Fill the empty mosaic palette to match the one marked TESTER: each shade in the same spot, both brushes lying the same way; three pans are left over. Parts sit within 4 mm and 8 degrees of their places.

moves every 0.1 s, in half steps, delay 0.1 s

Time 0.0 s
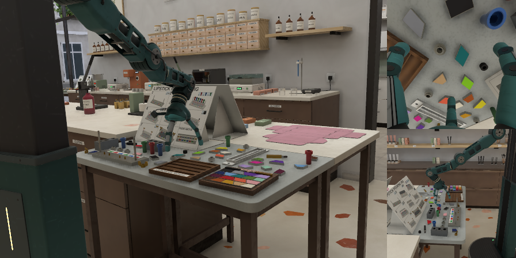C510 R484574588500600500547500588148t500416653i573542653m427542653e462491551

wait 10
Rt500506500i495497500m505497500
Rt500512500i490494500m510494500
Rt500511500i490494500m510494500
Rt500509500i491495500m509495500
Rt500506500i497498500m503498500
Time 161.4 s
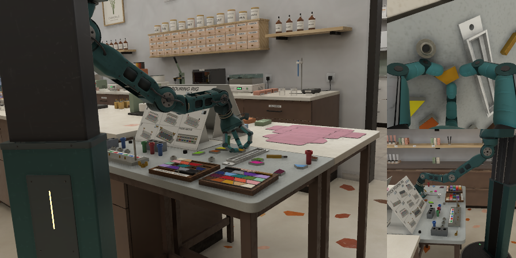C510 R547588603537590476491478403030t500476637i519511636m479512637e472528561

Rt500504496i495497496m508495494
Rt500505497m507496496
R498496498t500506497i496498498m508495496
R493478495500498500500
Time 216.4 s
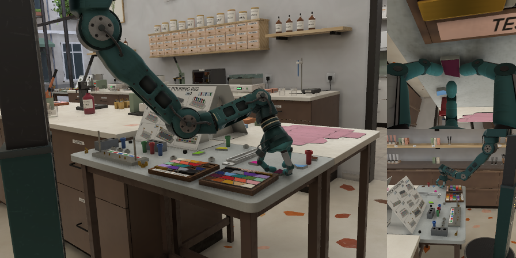C510 R570588529521595522472485595029t500475636i520512637m482510636e492541508

R497498501t500505497i492496495m506497496
R490480503500494500500t500506497i493496496
R477462504500486500500t500508497i492495496m504498499
R449456511501464498500
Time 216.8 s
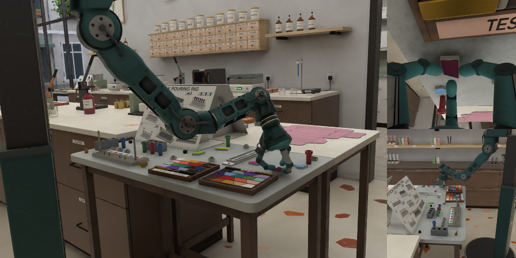C510 R567584529520595523467485593025t500475636i520511636m488507632e490542508

R419464516500444500500
R396480521500430500500
R386492525500420500500
R381500526499416502500t500506496i491494494
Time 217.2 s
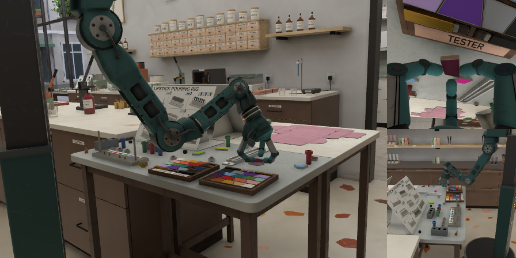C510 R546579534508595530427485566024t500476637i520512637m489507632e476552504

R381502526499416502500
R383502526502416501500
R383500526502418501500
R389502527501422503500
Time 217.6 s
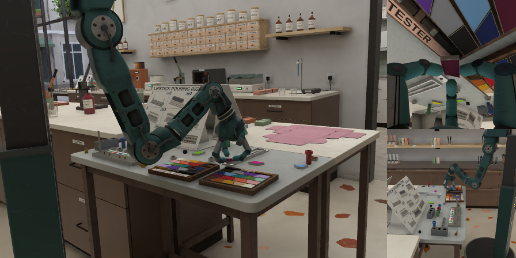C510 R520579539489595528402486511024t500476637i520512637m489507632e461558498

R402506523501430503500
R432514517501452503500
R460518510501472503500
R483514504
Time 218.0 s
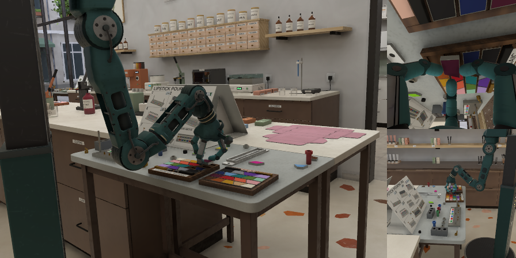C510 R504582543479595522405485474024t500476637i520512637m489507632e453559495

hold
R500500500500500500500
hold
hold
R500500500500494500500
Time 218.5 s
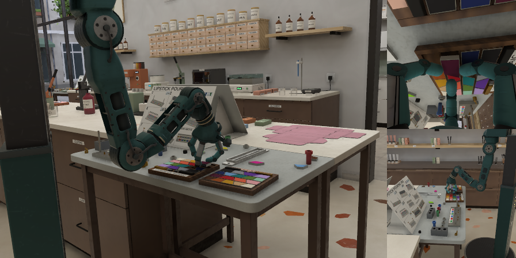C510 R504582543478595522405485473024t500476637i520512637m489507632e452559495

R500502500500490500500
R501504498
R500506500
R498508499
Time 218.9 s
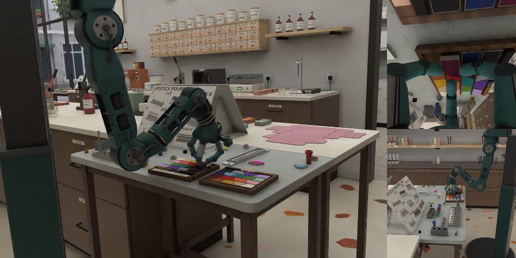C510 R504583543477595521406485469024t500476637i520512637m489507632e453559495

R498508499t500505497i493495496
R500506500t500502499i498498499
Rt500499500i501500500
Rt500499500m499501500
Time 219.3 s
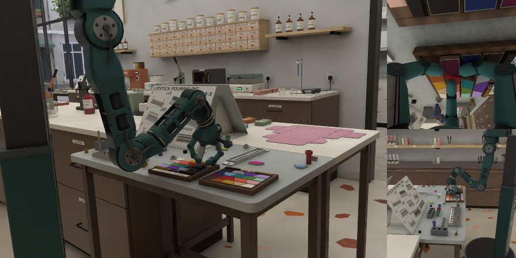C510 R503584543477595521406484469024t500475637i520512637m489507632e452559494

Rt500498500i502501500m498501500
Rt500497500i503502500m497502500
Rt500496500i505503501m496502501
Rt500498500i506503501m497502500
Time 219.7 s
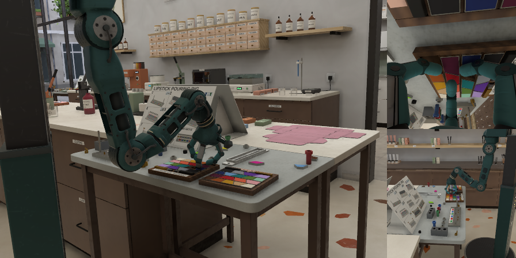C510 R504584543477595521406485469028t500473637i521512636m486508632e452559495

Ri506503501m498501500
Ri505503502
hold
Ri504502502
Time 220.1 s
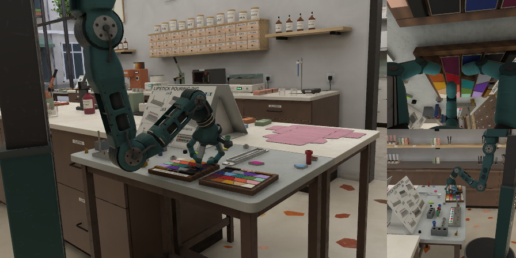C510 R504584543477595521406485469034t500471637i525514636m484509632e452559495

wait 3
R500500500i503502503
hold
R500500500
Ri502501502
hold
hold
R498478499i501501501
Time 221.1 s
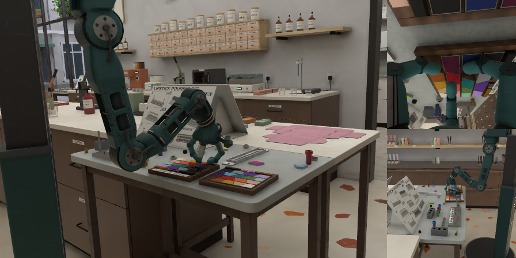C510 R504584543477595521406485469035t500471637i526515638m484509632e452559495

R498454499
R500436500i498499499m496503502
R500434500t500501500i497498499m494503503
R500454500i497498498m494503503
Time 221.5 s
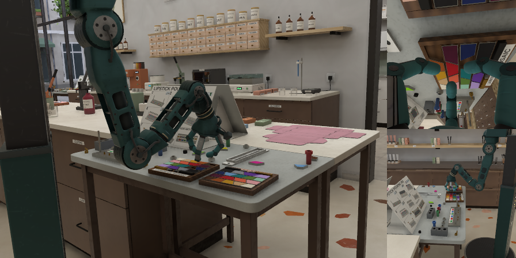C510 R504573543478595521406485469037t500471637i526515638m482510633e458558499

R502478501t500501500
Rt500501500m498501501
hold
R500500500m499501501
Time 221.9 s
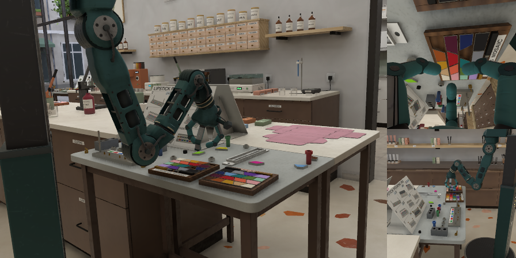C510 R504569543477595521406485469038t500473637i524514637m477513636e460557500

hold
B500500499
B500500495
B499500487
B499500478
B498500469
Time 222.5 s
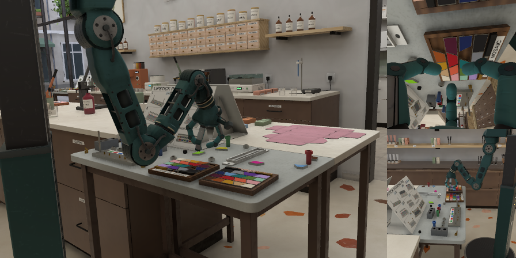C510 R505569541478595521406484471038t500473637i524514637m477513637e461557499

R501500498 B498500460
B497500453
B497500446
B497500439
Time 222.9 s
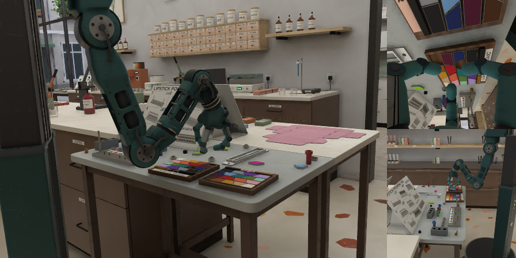C510 R511569529481595524403485483038t500473637i524514637m477513637e462557493

R500500498 B497500433
R500500498 B496500429
B496500425
B496500421
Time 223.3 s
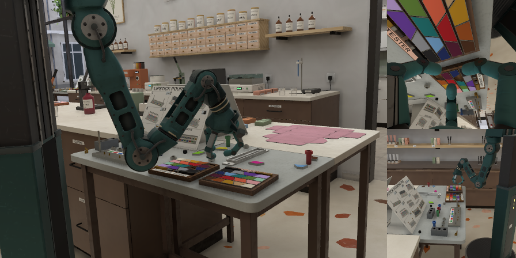C510 R518569509486595527401484504038t500473637i524514637m477513637e462557483

B496500419
B496500418
B496500418
B495501419
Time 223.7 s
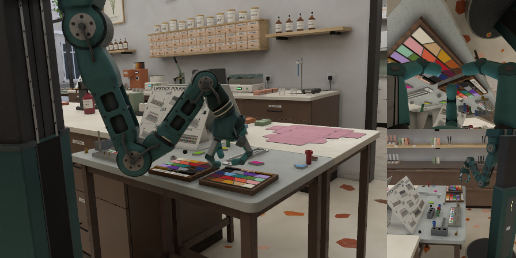C510 R520569485493595530405484528038t500473637i524514637m477513637e460557473

B495500421
B496500425
B497500429
B497501434
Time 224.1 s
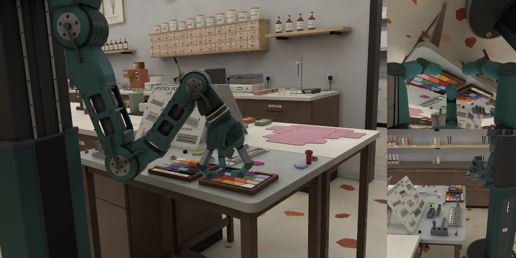C510 R516569461500595531414485549038t500473637i524514637m477513637e455557464

B497500440
B497500446
B497500454
B498500462
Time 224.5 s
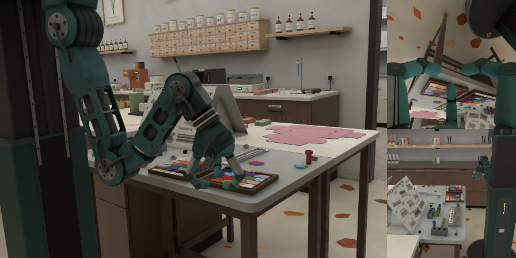C510 R510569445506595530424484563038t500473637i524514637m477513637e451557459

R501500502 B499500470
B499500478
B499500488
R500500503 B501500496
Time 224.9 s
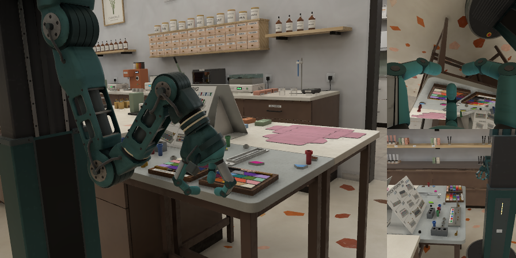C510 R507569438508595530429485569038t500473637i524514637m477513637e449557457

B507500498
B515500495
B523500491
B531500487
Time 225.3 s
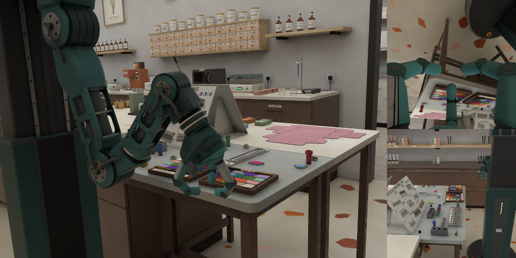C510 R509568435509595529430485570038t500473637i524514637m477513637e453557453

B539500484
B547499482
B553499480
R501500496 B558499479
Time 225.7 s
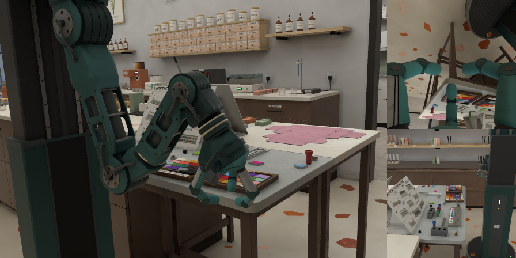C510 R520569418510595529434485573038t500473637i524514637m477513637e466557437

B562499478
B566499476
B569499475
B570498474
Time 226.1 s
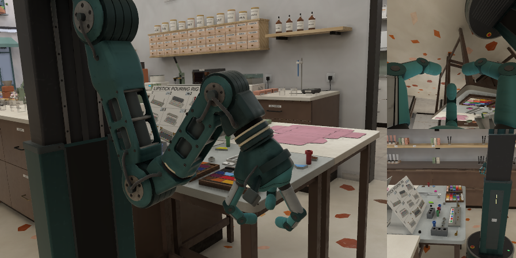C510 R536569392512595528439485578038t500473637i524514637m477513637e484557415

B571498474
B570498476
B568498477
B565499477
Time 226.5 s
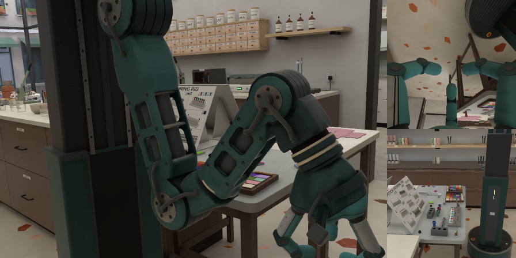C510 R551569361514595527445484582038t500473637i524514637m477513637e500557389

B561499479
B557499479
B551499481
R499500502 B544499484
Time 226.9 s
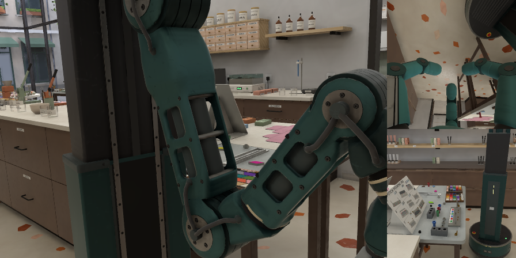C510 R562569335516595527450484585038t500473637i524514637m477513637e513557366

B537499488
B529499491
B521500494
B512500497
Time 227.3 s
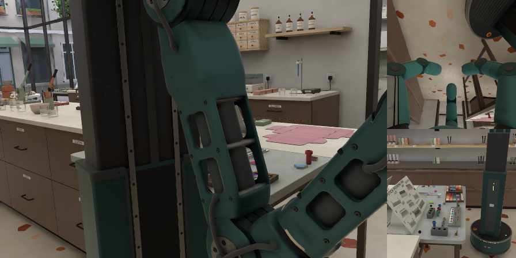C510 R568569319517595526454484587038t500473637i524514637m477513637e519557354

hold
B501500503
B502500508
B503500513
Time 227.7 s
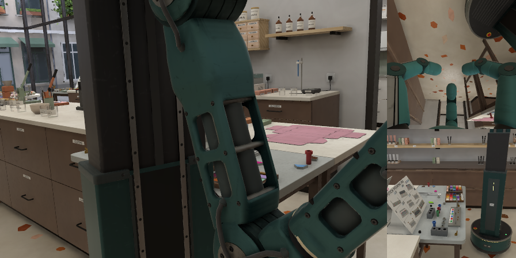C510 R569569318517595526454485587038t500473637i524514637m477513637e520557353

B505500518
B506500523
R502500501 B507500527
B509500532
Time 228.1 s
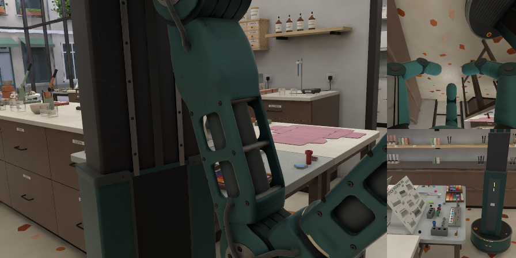C510 R573569320516595527450485585038t500473637i524514637m477513637e522557353

B510500536
B511500540
R501500498500498500500 B512500544
B514500549
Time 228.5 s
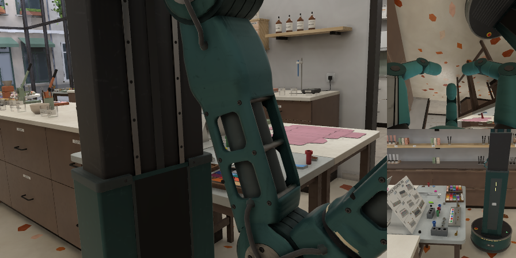C510 R584569326512595528439485578038t500473637i524514637m477513637e530557353

R502500501 B515500553
B516501557
B517501561
B518501563
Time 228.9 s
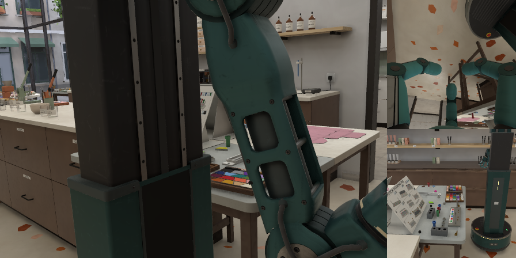C510 R596569337507595530427485567038t500473637i524514637m477513637e539557354

B518501566
B519501569
B520501573
B521501576
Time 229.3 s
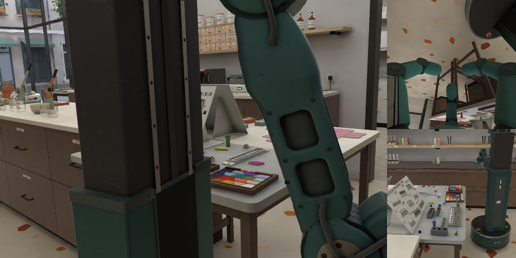C510 R609569352501595531415485551038t500473637i524514637m477513637e550557357

B522502578
B523502580
B523502581
B523502583
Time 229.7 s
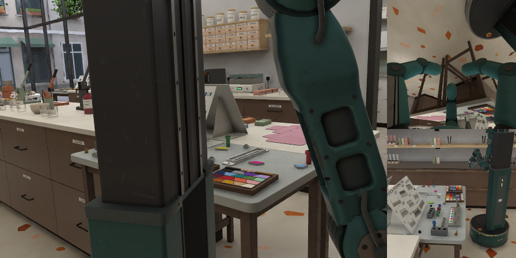C510 R619569370495595530407485532038t500473637i524514637m477513637e559557362

B523502585
B524502585
B524502586
R500500502 B524502587
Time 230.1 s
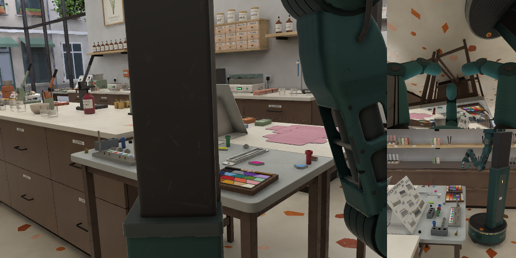C510 R627569397486595527401485504038t500473637i524514637m477513637e572557374

B524502587
B525502586
B525502586
B524502586
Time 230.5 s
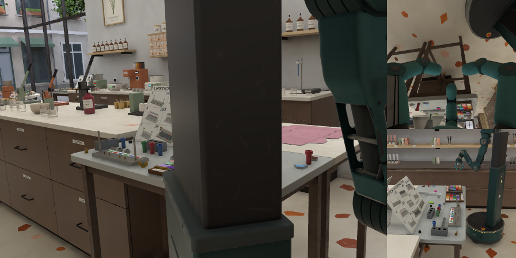C510 R626569423480595523404485478038t500473637i524514637m477513637e580557387

B524502586
B524502585
B523502582
R500500500 B522502581
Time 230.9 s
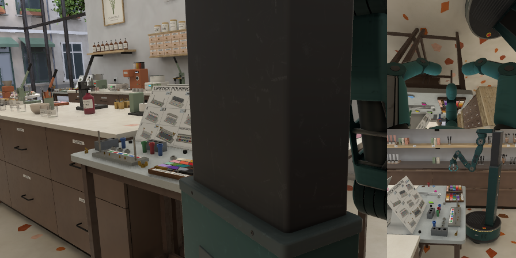C510 R619569448474595517413485454038t500473637i524514637m477513637e583557401

B522502579
B522502577
B522502575
B521502573
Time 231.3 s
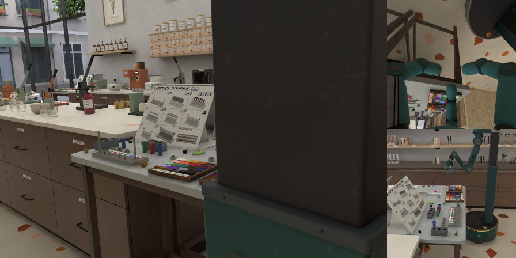C510 R607569469471595510426485434038t500473637i524514637m477513637e583557414

B520502570
B518502566
B518502563
B517502560
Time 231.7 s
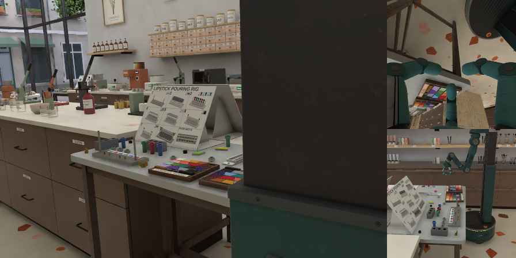C510 R592569484470595504442485420038t500473637i524514637m477513637e581557425

B516502556
B515502552
B514502549
B512502545
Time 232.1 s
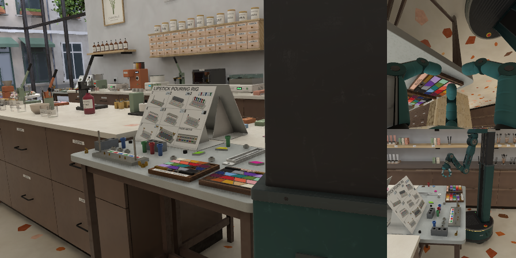C510 R580569493469595499454485412038t500473637i524514637m477513637e579557432

R502500499 B511502541
B510501537
B509501532
B508501529
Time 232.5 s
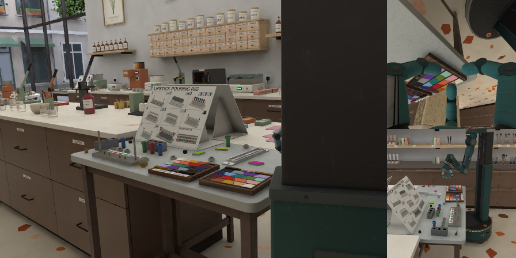C510 R569569499470595495466485407038t500473637i524514637m477513637e575557438

B507501525
B505501520
B503501515
R501498498 B502501511
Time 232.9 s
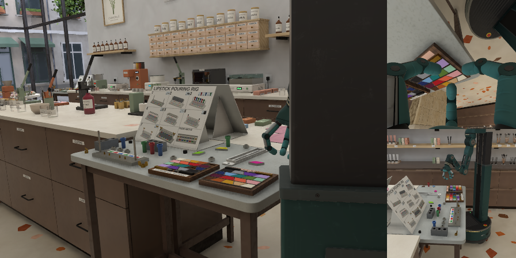C510 R562569502470595493473485405038t500473637i524514637m477513637e573557442

hold
hold
R500500502500502500500 B500500500
R506500509500508500500
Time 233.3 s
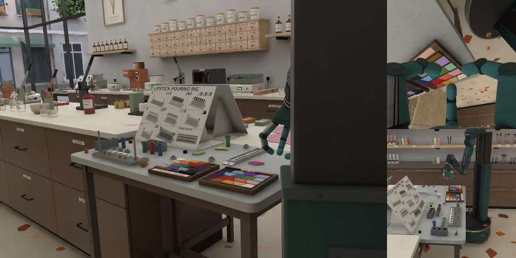C510 R561569502470595493474485405038t500473637i524514637m477513637e572557443

R515500519500520502500t500498500i502501500m498501500
R532500540500542502500
R547500559499564504500m498501500
R556500573499576506500
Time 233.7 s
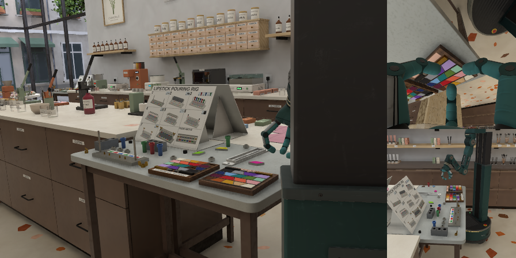C510 R566569509468595500453484413041t500471637i525515637m475514637e574556447

R560500578501582504500
R560500580503584503500
R560500580505586503500
R560500580504586501500
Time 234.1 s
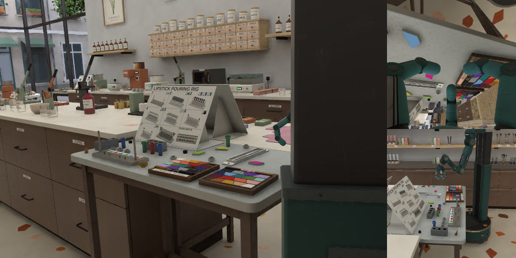C510 R577569524469593517416481449042t500471637i526515637m475515637e575553454

R558500581504586501500
R558500581504586501500
R558500581506586501500
R558504581506586499500
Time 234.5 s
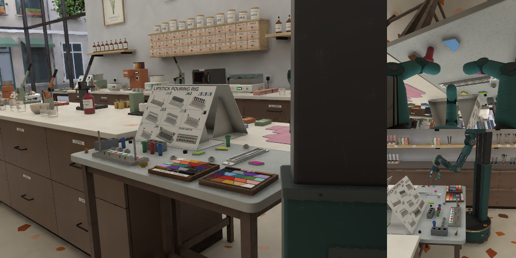C510 R592569544487592537404480517042t500471637i526515637m475515637e577543471

R554514580506582499500
R545532568506568499500
R537550553504554499500
R528550539504542499500
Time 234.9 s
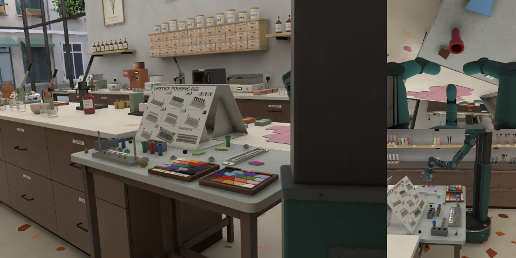C510 R604574560510591541427479565042t500471637i526515637m475515637e579530485

R515528519502522500500
hold
R498500500
hold
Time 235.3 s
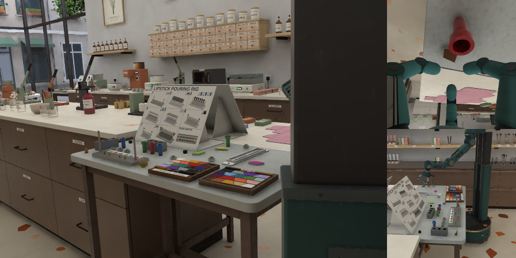C510 R607579564517590540437479575042t500471637i526515637m475515637e579526488

hold
R500500500500502500500
R502502500
R502506501500504500500
